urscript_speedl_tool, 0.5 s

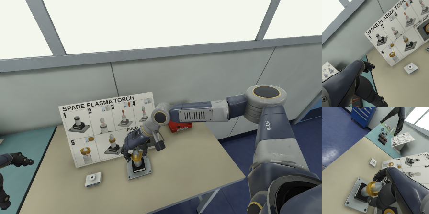R -103 506 299, 0 100 0, -98 0 -18, 46, tips 15 16 125, 23 78 126, 7 77 125, -10 40 66, -21 39 59. L -414 402 156, 0 100 0, 27 0 -96, 96, tips 15 12 123, 21 -106 124, 4 -106 125, -13 -107 122, -28 -104 102. Base. Camera 614, 0 63 78, 100 0 0

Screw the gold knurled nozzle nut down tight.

speedl(in_tool([0.000, 0.002, 0.003, -0.01, 0.01, -1.76]), a=5) # right
rq_move(133) # right
set_thumb([0.000, 0.000, 0.000]) # right
set_index([0.000, 0.000, 0.000]) # right
set_middle([0.000, 0.000, 0.000]) # right
set_ring([0.000, 0.000, 0.000]) # right
set_little([0.000, 0.000, 0.000]) # right
speedl(in_tool([0.000, 0.000, 0.000, 0.00, 0.00, 0.00]), a=5) # left
rq_move(0) # left
set_thumb([0.000, 0.000, 0.000]) # left
set_index([0.000, 0.000, 0.000]) # left
set_middle([0.000, 0.000, 0.000]) # left
set_ring([0.000, 0.000, 0.000]) # left
set_little([0.000, 0.000, 0.000]) # left
set_base([0.000, 0.000, 0.000])
